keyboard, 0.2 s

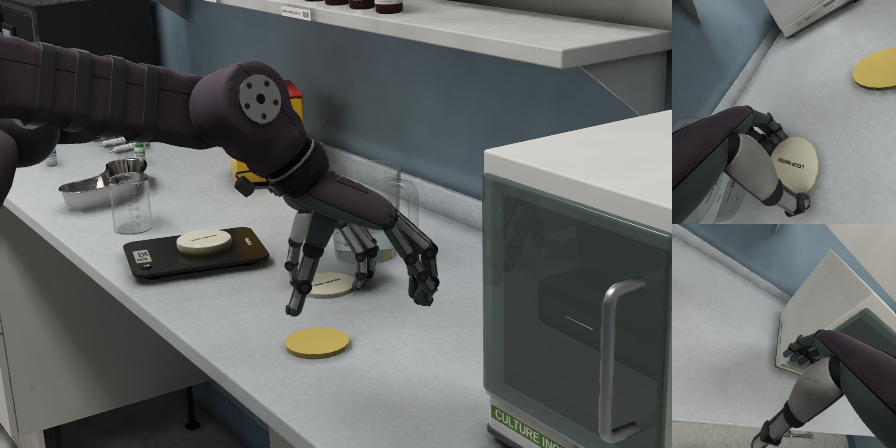R 0 447 1100, 0 100 0, 97 0 24, 114, tips 15 -24 137, 21 109 141, 4 109 141, -13 110 136, -28 111 118. L -44 607 1575, 1 100 0, -96 1 28, 82, tips 15 6 140, 21 -91 141, 4 -91 141, -12 -87 136, -28 -89 121. Camera 622, -2 31 95, 100 5 0

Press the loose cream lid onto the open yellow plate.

L> r20 s14 x15
